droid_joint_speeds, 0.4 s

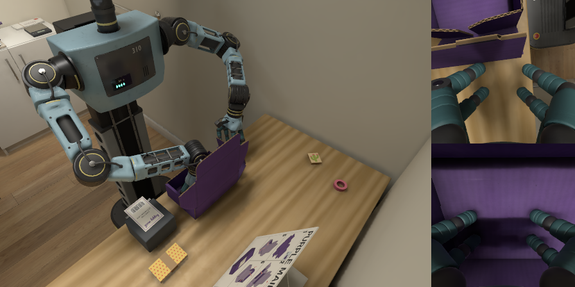R joints 54 13 -88 82 56 -80 -19, 407 3 7, 0 0 -100, 0 100 0, 61, tips 18 -38 120, 19 39 120, -19 39 120, -19 -39 120. L joints 12 65 -37 122 65 -74 34, 358 229 73, 4 -24 -97, -99 15 -7, 46, tips 18 32 129, 19 -30 130, -19 -28 129, -19 28 129. Torso joints 767. Base. Camera 864 -390 865, -49 52 -70, 73 68 0

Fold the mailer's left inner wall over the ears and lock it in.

[0.00, 0.00, 0.00, 0.00, 0.00, 0.00, 0.00, 0.46, 0.003, -0.001, 0.000, 0.000, -0.003, 0.000, 0.000, 0.000, 0.000, 0.000, 0.000, 0.000, -0.03, 0.00, -0.18, 0.14, -0.33, 0.50, -1.00, 0.87, 0.000, -0.015, -0.012, 0.000, 0.020, -0.015, 0.000, 0.019, -0.014, 0.000, -0.018, -0.014, 0.000, 0.000, 0.000, 0.000]
